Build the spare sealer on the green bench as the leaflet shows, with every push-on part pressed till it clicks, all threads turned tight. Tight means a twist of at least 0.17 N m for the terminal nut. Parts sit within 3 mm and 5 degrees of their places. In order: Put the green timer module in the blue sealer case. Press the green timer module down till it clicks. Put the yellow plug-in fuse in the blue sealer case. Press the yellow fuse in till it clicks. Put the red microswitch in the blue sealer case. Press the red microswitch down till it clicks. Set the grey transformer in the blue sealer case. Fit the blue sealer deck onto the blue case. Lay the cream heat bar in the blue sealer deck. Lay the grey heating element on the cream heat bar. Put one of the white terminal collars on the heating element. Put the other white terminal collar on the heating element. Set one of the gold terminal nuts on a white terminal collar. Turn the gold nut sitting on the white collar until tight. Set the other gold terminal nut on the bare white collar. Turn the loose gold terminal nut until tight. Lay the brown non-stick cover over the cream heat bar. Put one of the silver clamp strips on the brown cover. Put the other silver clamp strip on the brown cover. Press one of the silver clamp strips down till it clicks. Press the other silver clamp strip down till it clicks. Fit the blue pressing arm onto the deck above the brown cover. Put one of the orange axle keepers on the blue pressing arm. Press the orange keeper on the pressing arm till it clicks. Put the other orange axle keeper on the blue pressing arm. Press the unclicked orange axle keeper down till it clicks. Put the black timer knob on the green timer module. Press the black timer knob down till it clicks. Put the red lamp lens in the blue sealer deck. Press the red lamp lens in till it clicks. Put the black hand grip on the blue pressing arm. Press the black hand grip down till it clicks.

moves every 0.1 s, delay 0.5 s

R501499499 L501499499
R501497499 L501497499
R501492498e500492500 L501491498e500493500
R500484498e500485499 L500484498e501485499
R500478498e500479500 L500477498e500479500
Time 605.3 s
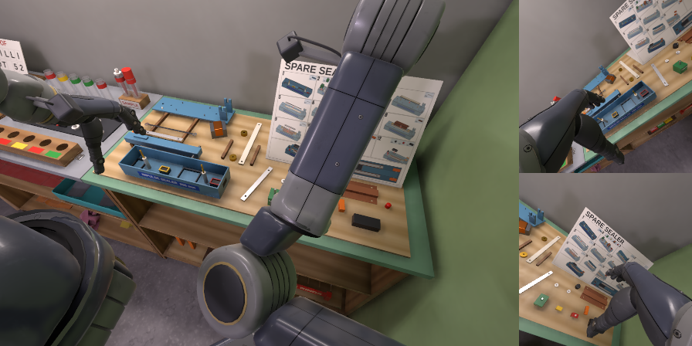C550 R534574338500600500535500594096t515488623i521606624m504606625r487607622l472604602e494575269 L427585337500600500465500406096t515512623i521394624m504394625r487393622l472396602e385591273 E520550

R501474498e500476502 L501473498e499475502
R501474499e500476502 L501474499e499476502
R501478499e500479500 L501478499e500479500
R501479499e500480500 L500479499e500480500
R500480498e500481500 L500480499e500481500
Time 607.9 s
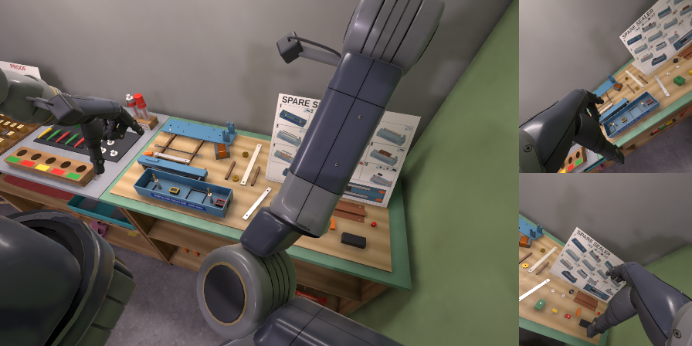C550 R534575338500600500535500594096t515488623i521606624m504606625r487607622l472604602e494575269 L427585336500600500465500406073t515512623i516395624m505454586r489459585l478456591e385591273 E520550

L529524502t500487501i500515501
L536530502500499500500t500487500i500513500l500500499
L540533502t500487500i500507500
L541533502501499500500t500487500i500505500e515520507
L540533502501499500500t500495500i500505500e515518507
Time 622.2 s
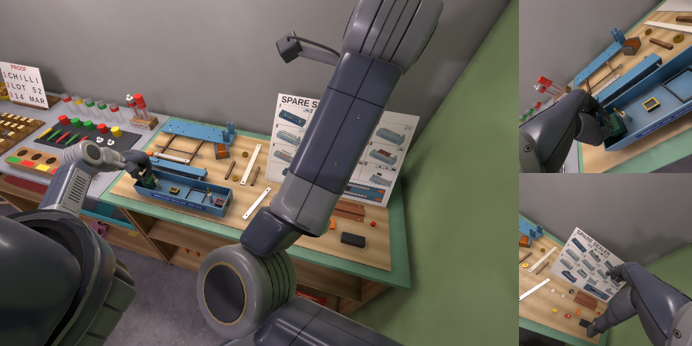C550 R533575339500600500535500594096t515488623i521606624m504606625r487607622l472604602e493575269 L401657377500600501470501405000t516462622i517444624m506456572r490460563l479461557e398610276 E520550

Lt500500501i500501500m500500497r500499498
Lt500501501i500499501r500499499l500499499
Lt500503501i500498501m500500501r500499500l500499500
Lm500500502r500500502l500500502
Lt499504501i499497501m500500503r500500503
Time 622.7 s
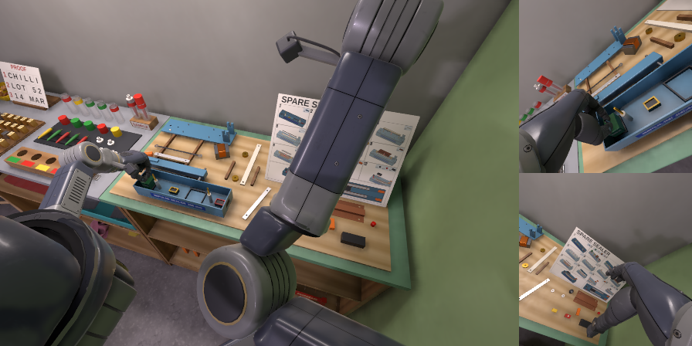C550 R533574339500600500535500594096t515488623i521606624m504606625r487607622l472604602e493575269 L401657377500600502470502405000t516461622i516444624m507456568r490460560l479460554e398610276 E520550

L501510497t499504501i499496501m500500503r500501503l500501503
L501505498t499505501m500500503r500501503
L501500499m500500503l501500502
L501495499t500502501i499499501
L500493498t500496499i500503499m500500499r500499499l500500499
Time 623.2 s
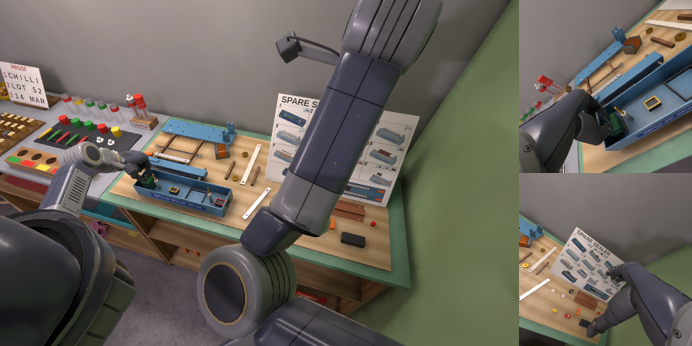C550 R533575339500600500535500594096t515488623i521606624m504606625r487607622l472604602e493575270 L400657377500600502470502405000t516461622i517444624m507456567r490459559l479460554e398610276 E520550

L500493498t500503501i499497501m499501503r500500502l500501503
hold
L501498498i499495501r500501503l501501503
Li500498501m500499502r500500502l500500501
L504492498500501500500t500509500i499491500
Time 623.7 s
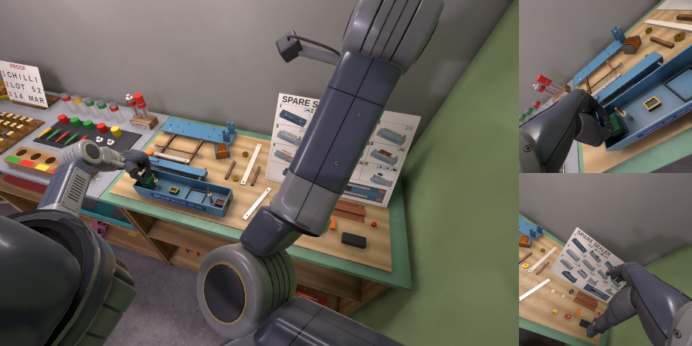C550 R534574338500600499535501594096t515488623i521606624m504606625r487607622l472604602e494575269 L401657376500600500470500405000t515464623i516442625m507456571r490460563l479460557e398610275 E520550

L509479497500503500500t500511500i499490500
L521472493500507500500e493492499
L539474487500513500500e495495498
L551481483500518500500i500498500e500500499
L556490482500520500500e503504501
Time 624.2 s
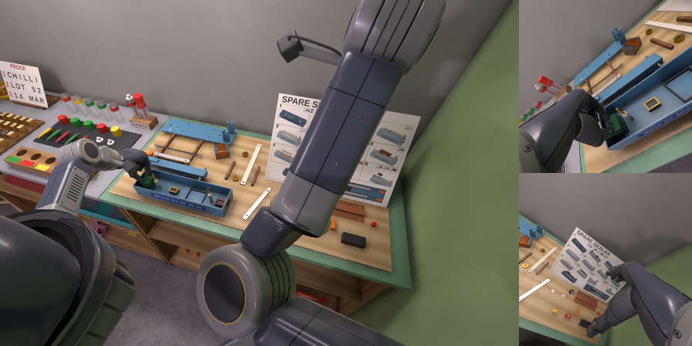C550 R534574338500600500535500594096t515488623i521606624m504606625r487607622l472604602e494575269 L401655376500600500470500405005t515467624i516438626m506457574r491460565l479461559e398609275 E520550

L556496482500520500500e505504503
L557498482499520500500e506504506
L557499482500520499500e506504509
L556500481500520499500e506504511
L557499481500520500500e507502515
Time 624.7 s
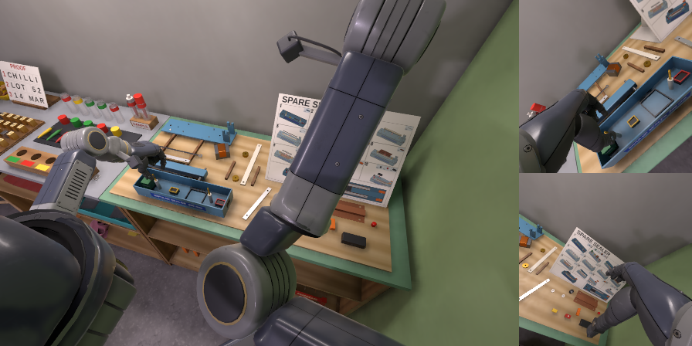C550 R534574338500600500535500594096t515488623i521606624m504606625r487607622l472604602e494575269 L419644371500600501449500414020t515478624i515429626m506456574r491460566l479461559e396608274 E520550

L557499482500520500500e509500519
L557499482500520500500e510500522
L557500481500520499500e511499525
L556499482500520499500
L556499482500520500500
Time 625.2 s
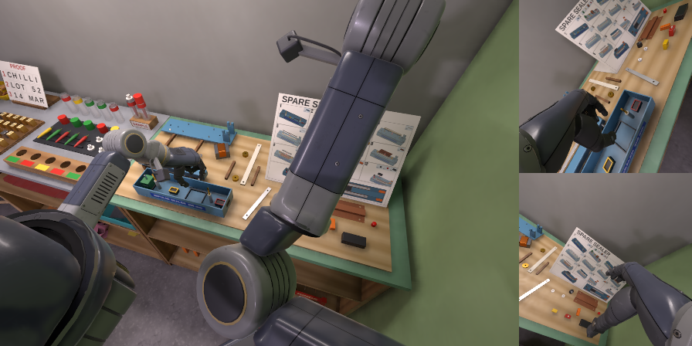C550 R534574338500600500535500594096t515488623i521606624m504606625r487607622l472604602e494575269 L450643361500600501421500439021t515478624i515429626m506456574r491460566l479461559e399610277 E520550

L556500482500520500500
L556501482500520500500
L554505482500519499500e527494531
L552510483500518499500e529495528
L547518484500517499500e532500522
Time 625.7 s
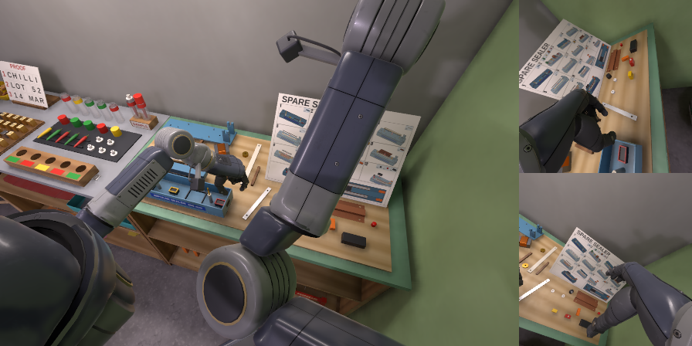C550 R534574338500600500535500594096t515488623i521606624m504606625r487607622l472604602e493575269 L481643351500600501404500474021t515478624i515429626m506456574r491460566l479461559e405610289 E520550

L542525486500515500500e532503516
L534527489500512500500e528504510
L524525492501508499500e521505505
L514518494501505499500
L505508497
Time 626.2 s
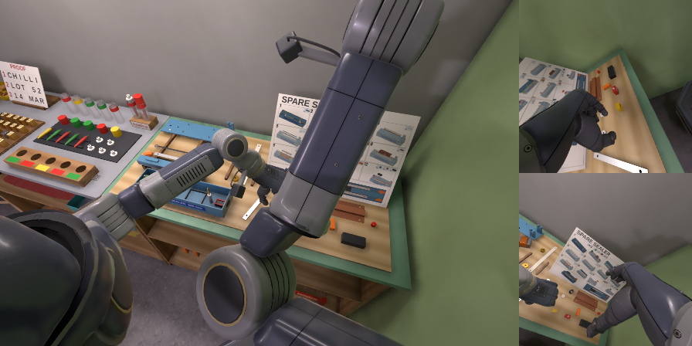C550 R533575338500600500535500594096t515488623i521606624m504606625r487607622l472604602e493575268 L511647342500600500401500510021t515478624i515429626m506456574r491460566l479461559e419607306 E520550

hold
L500499499
hold
L500503499500501500500
L500511500500503500500
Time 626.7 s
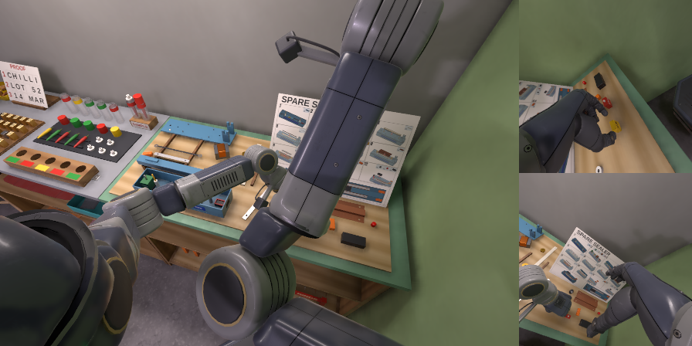C550 R533575338500600500535500594096t515488623i521606624m504606625r487607622l472604602e493575268 L524659337500600500404500527021t515478624i515429626m506456574r491460566l479461559e432609312 E520550

L500514500500504500500
L500512499
L500507498
hold
L500500499
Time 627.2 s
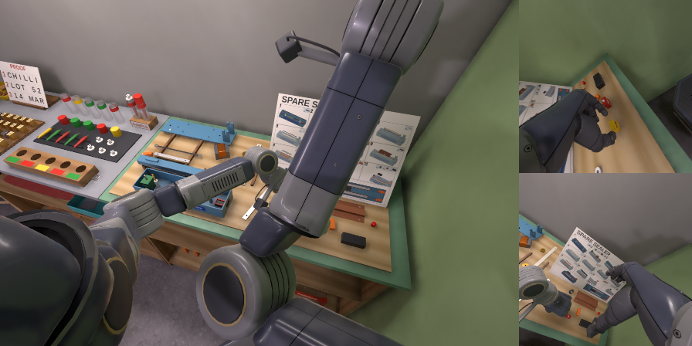C550 R533574338500600500535500594096t515488623i521606624m504606625r487607622l472604602e493575268 L524661338500600500404500528021t515478624i515429626m506456574r491460566l479461559e432610311 E520550

hold
hold
hold
hold
hold
L501500499
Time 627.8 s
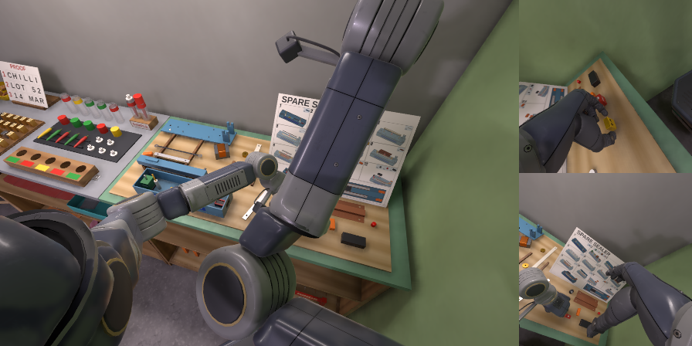C550 R533574338500600500535500594096t515488623i521606624m504606625r487607622l472604602e493575268 L524665338500600500405500531021t515478624i515429626m506456574r491460566l479461559e434611311 E520550

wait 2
L500499499
Lt500496500i500505500
Lt500495500i500506500
Li500506500
Lt500496500i500506500
Lt500497500i500506500
Lt500497500i500506500
Lt500501500i500503499
Lt501495499i501506498m500500499
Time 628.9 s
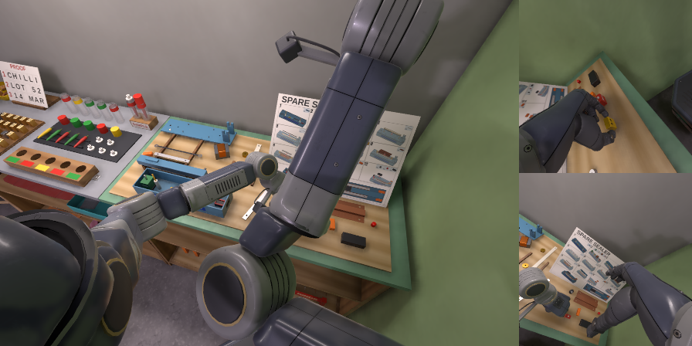C550 R533574338500600500535500594096t515488623i521606624m504606625r487607622l472604602e493575268 L524665338500600500405500531015t515474624i515433626m506456574r491460566l479461559e434611311 E520550

Lt501489497i502511496m500500497r500500497l501499498
Lt502484496i502513496
L501498499m500500497l501500497
L501489498i502513496m500500497r499500497l500500497
L501478496m500500497
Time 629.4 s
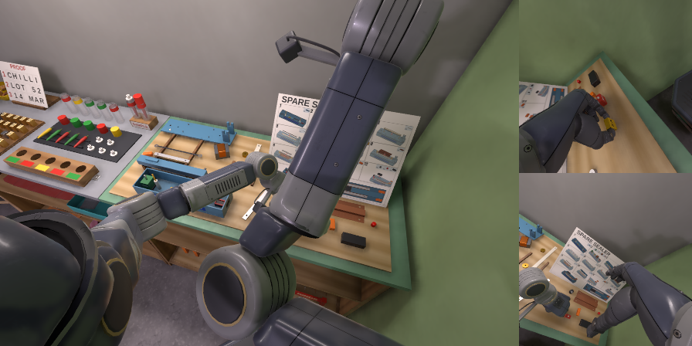C550 R533574338500600500535500594096t515488623i521606624m504606625r487607622l472604602e493575268 L524665338500600500405500531011t515473624i515438626m506456574r491460566l479461559e434611311 E520550

L502467490500501500500m500500497r500500497l500500498e495489508
L504459482m500500497r500499497l500499498e495487510
L505454477500502500500e496487510
L505454476500502500500m500500497r500499497l500499498
L505461479500502501500
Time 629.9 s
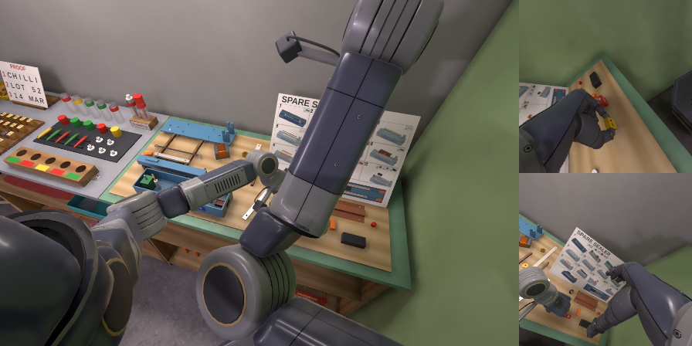C550 R533575338500600500535500594096t515488623i521606624m504606625r487607622l472604602e493575268 L524662337500600500405500531009t515471624i515439625m506456570r490460562l479461556e433611311 E520550

L504471484m500500497r500499498l500499498
L502485491499501500500
L501495496
Lm500499498r499499499
hold
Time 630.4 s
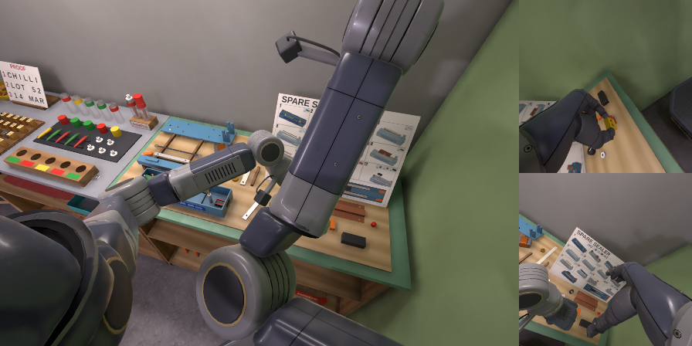C550 R533574338500600500535500594096t515488623i521606624m504606625r487607622l472604602e493575268 L526640328501600501406500534009t515471624i516439625m506455566r490459558l478459553e431604315 E520550

hold
B501504500
B501511501
B502519502
B504526502
B505533502
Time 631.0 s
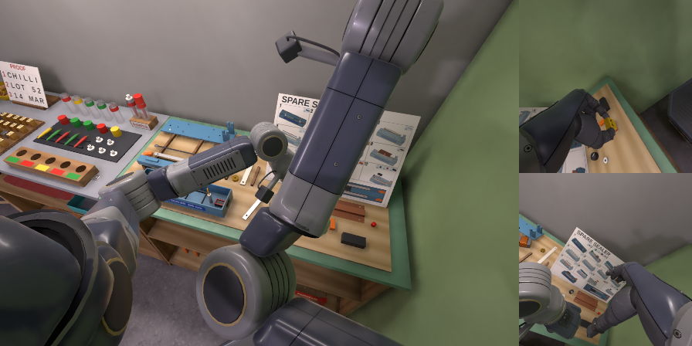C550 R533574338500600500535500594096t515488623i521606624m504606625r487607622l472604602e493575268 L527634325500600500406500535009t515471624i516439625m506455563r490458556l478458551e432602317 E520550

B505540503
B506545504
B507550504
B507554504
B507558504
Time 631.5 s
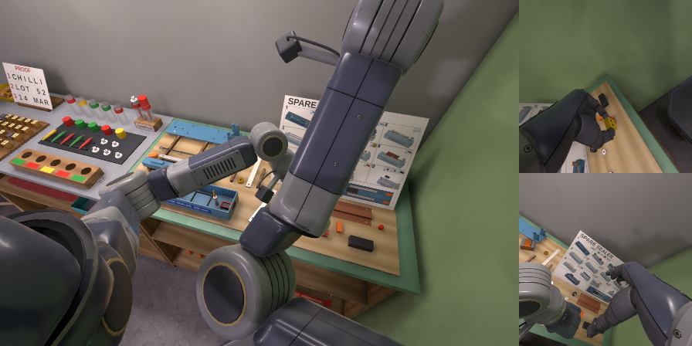C550 R533574338500600500535500594096t515488623i521606624m504606625r487607622l472604602e492575269 L526634325500600500406500535009t515471624i516439625m506454562r489457556l478458551e431602318 E520550

B508561505
B508563505
B508563505
B508563505
B508562505
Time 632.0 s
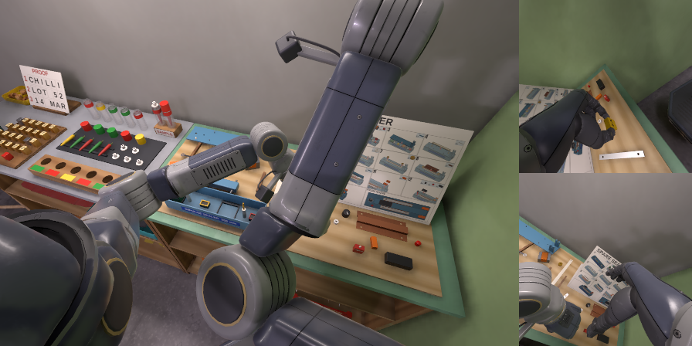C550 R533574338500600500535500594096t515488623i521606624m504606625r487607622l472604602e493575269 L526634325500600500406500535009t515471624i516439625m506454562r489457556l478458551e431602318 E520550

B508560505
B508557504
B507553504
B506548504
B506543504
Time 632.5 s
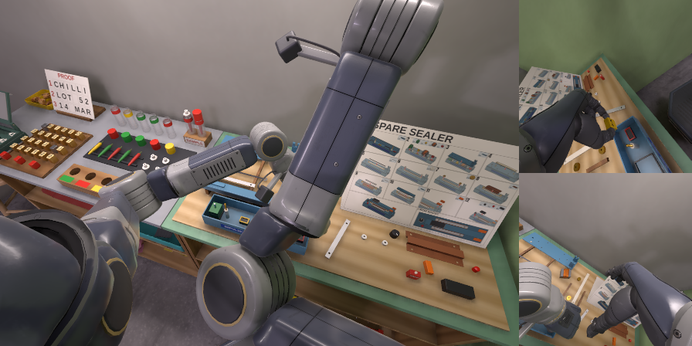C550 R533574338500600499535500594096t515488623i521606624m504606625r487607622l472604602e493575268 L527634325500600500406500535009t515471624i516439625m506454562r489457556l478458551e432602317 E520550

B505537503
B504531502
B503524502
B502516501
B501508501
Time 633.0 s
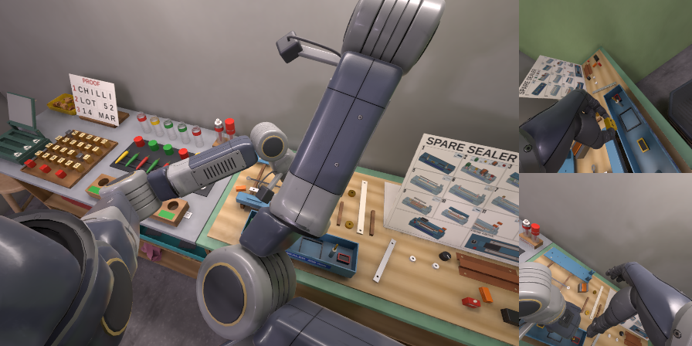C550 R534575338500600499535500594096t515488623i521606624m504606625r487607622l472604602e494575268 L527634324500600500406501535009t515471624i516439625m506454562r489457556l478458551e432602317 E520550

hold
hold
hold
hold
hold
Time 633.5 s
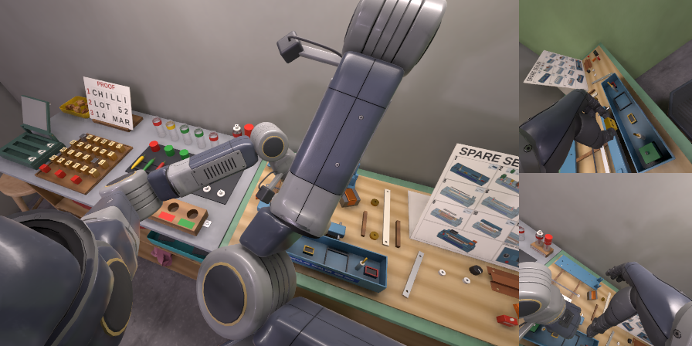C550 R534574338500600499535500594096t515488623i521606624m504606625r487607622l472604602e494575268 L527634324501600500406501535009t515471624i516439625m506454562r489457556l478458551e433602317 E520550

hold
hold
hold
L505513493
L508527487
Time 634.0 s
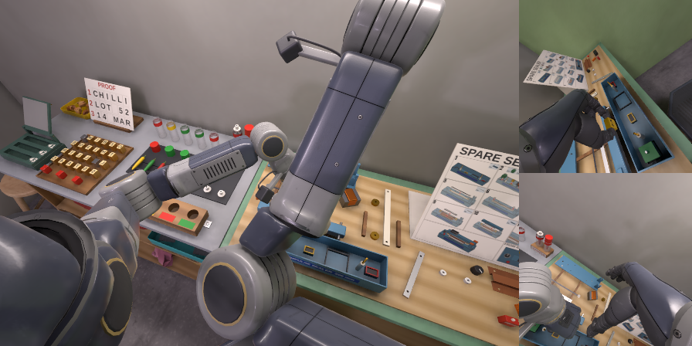C550 R533574338500600500535500594096t515488623i521606624m504606625r487607622l472604602e493575269 L527634325500600500406500535009t515471624i516439625m506454562r489457556l478458551e431602318 E520550

L511537483
L512541482
L511536483e506513490
L508527487501500500500
L504514493
